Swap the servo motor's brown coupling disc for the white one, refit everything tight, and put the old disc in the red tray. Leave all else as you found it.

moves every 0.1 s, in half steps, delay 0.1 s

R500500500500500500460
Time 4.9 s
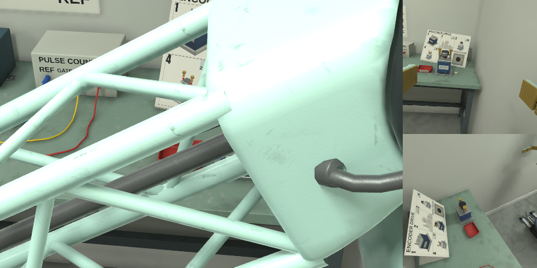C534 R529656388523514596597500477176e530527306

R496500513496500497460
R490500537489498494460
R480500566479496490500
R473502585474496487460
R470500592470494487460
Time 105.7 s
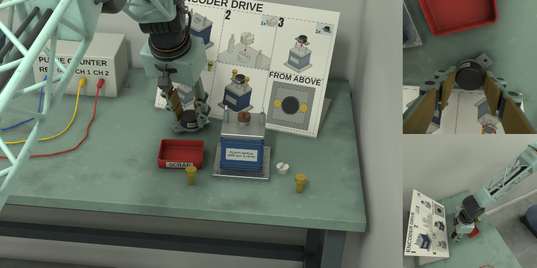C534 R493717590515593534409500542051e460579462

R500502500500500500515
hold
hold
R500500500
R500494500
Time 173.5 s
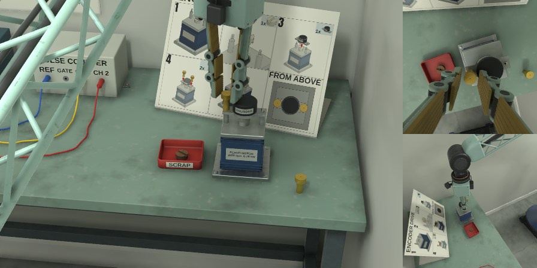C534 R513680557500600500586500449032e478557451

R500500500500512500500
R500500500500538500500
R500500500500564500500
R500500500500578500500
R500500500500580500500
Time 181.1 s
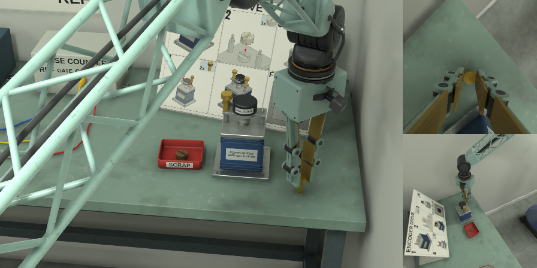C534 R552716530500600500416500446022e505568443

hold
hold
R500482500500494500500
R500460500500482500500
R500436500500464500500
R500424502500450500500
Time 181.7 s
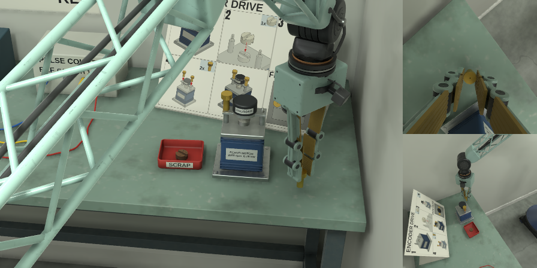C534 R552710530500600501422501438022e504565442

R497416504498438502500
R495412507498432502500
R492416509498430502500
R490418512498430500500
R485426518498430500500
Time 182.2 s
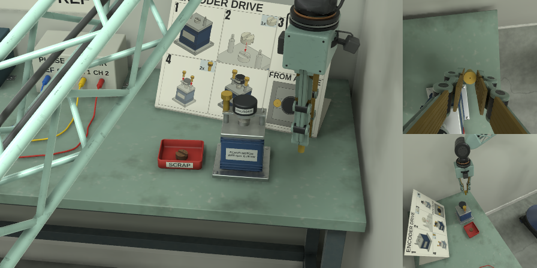C534 R551688532500600501471501404022e502552439

R481434525500430500500
R474446534500430500500
R464460542500430502500
R454478557498430500500
R446494566500430500500
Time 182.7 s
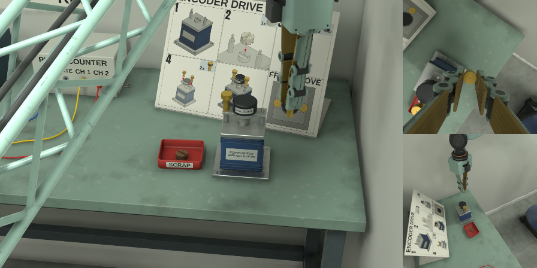C534 R543672542500600500542500409022e495550442

R446508564500434500500
R456514555502442500500
R473522536504460501500
R487524518502476500500
R497516506
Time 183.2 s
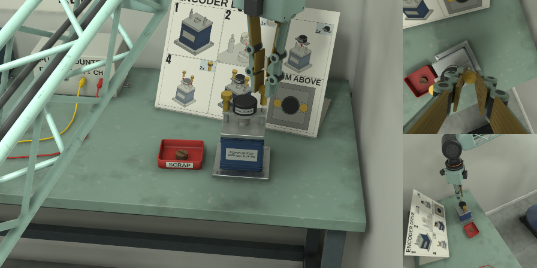C534 R533676554500600499577499436022e489562449

R500506502502498500500
hold
hold
R500506498
R503510496
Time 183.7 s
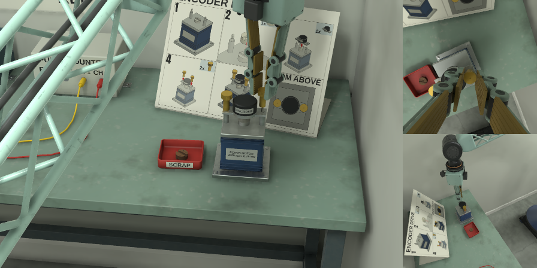C534 R533677554500600500579500438022e489562449

R502512498
R500510500500502500500
R500506500500510500500
R500502500500524500500
R500502500500548500500
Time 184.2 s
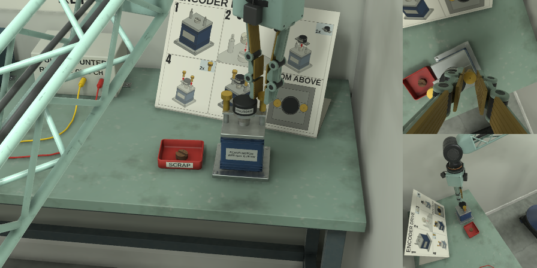C534 R533679554500600500575500434022e489563449

R500502500500568500500
R500502500500578500500
R500502500500580500500
R500502500500580500500
R500502500500580500500
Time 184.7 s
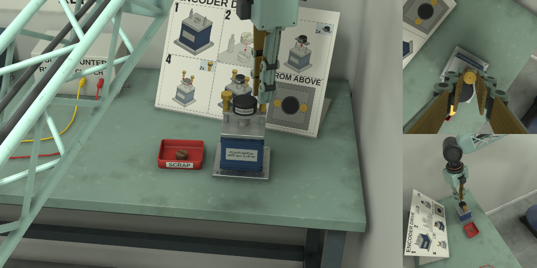C534 R533679554500600500519500402022e489564449

R500502500500580500500
R500502500500578500500
R500502500500578500500
R500502500500580500500
R500502500500580500500
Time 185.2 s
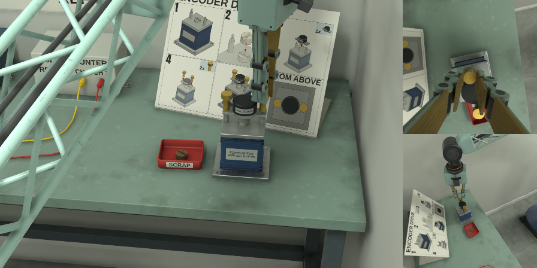C534 R533679554500600500447500415022e489564449

R500502500500580500500
R500502500500580500500
R500502500500578500500
R500502500500578500500
R500502500500580500500
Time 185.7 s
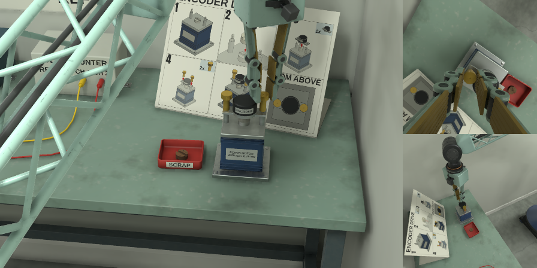C534 R533679555500600500403500474022e489564449

R500502500500580500500
R500502500500580500500
R500502500500578500500
R500502500500578500500
R500502500500580500500
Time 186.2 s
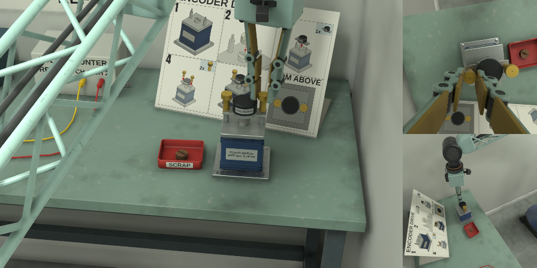C534 R533679555500600500415500553022e489564449

R500502500500580500500
R500502500500580500500
R500502500500580500500
R500502500500580500500
R500502500500578500500
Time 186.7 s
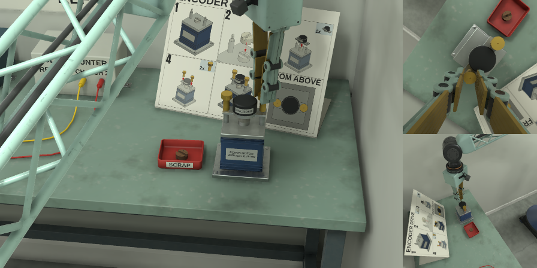C534 R533679554500600500467500594022e489564449

R500502500500578500500
R500502500500580500500
R500502500500580500500
R500502500500580500500
R500502500500578500500
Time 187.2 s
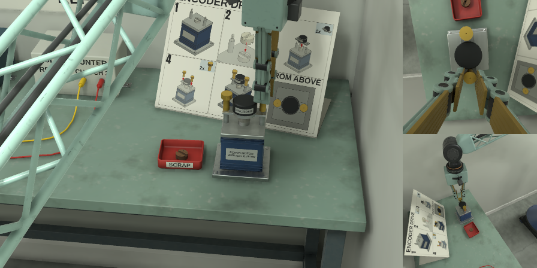C534 R533679554500600500540500592022e489564449

R500502500500578500500
R500502500500580500500
R500502500500580500500
R500502500500580500500
R500502500500580500500
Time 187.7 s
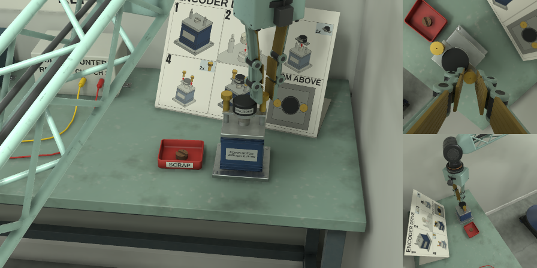C534 R533679554500600500592500540022e489563449

R500502500500580500500
R500502500500574500500
R500502500500546500500
hold
hold
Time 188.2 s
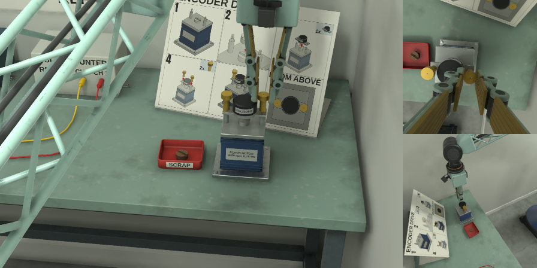C534 R533680554500600500599500483022e489563449

hold
R500502500500496500510
R500502500500488500500
R500502500500462500500
R500500500500436500500
R500498500500422500500
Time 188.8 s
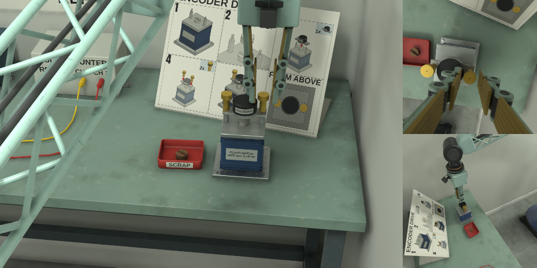C534 R533680554500600500600500496033e489563449

R500498502500420500500
R500498502500422500500
R500500500500422500500
R500500500500422500500
R500500500500420500500
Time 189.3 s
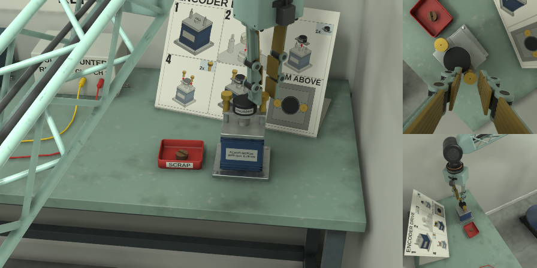C534 R533680554500600500572500570032e489563449

R500498502500420500500
R500498500500422500500
R500500500500422500500
R500500500500422500500
R500500500500422500500
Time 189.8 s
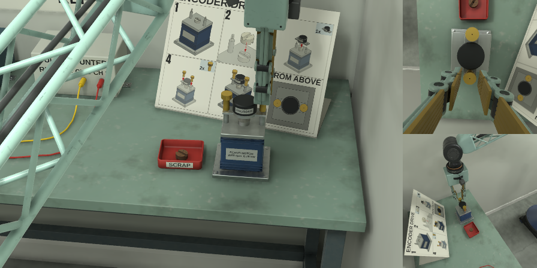C534 R533679554500600500513500599032e489563449

R500500500500422500500
R500500500500422500500
R500500500498420500500
R500500500498420500500
R500502500500422500500
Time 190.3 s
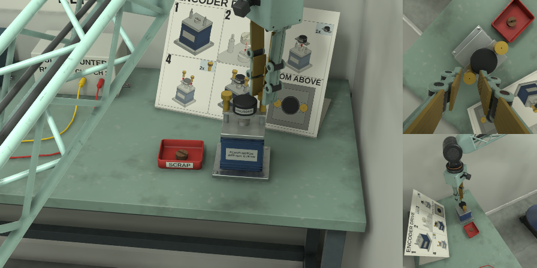C534 R533679554500600500442500582032e489564449

R500500500500422500500
R500498500500422500500
R500500502500422500500
R500500500500422500500
R500500500500422500500
